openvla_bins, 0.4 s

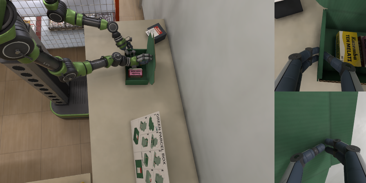R 92 -215 1242, 97 -12 -21, -24 -30 -93, 0, tips 0 3 139, 12 19 144, -12 19 144. L -50 -310 1412, 50 25 83, 5 95 -31, 3, tips 0 12 145, 12 -8 146, -12 -9 146. Base. Camera 2103, 8 -31 -95

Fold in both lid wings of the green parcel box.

114 123 111 126 88 141 0 128 124 129 128 126 128 128 126 127 128 128 128 128 128 128 0 128 128 129 128 129 127 128 129 128 128 128 128
